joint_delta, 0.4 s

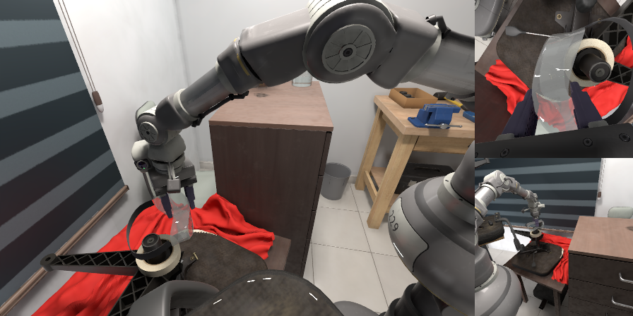R joints -13 66 -19 59 21 57 40, 675 48 1038, 0 0 -100, 73 68 0, 47. Torso joints 314. Camera 426 416 1434, 21 -82 -53, -97 -22 -4

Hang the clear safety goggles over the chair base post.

R519503529555525411459490
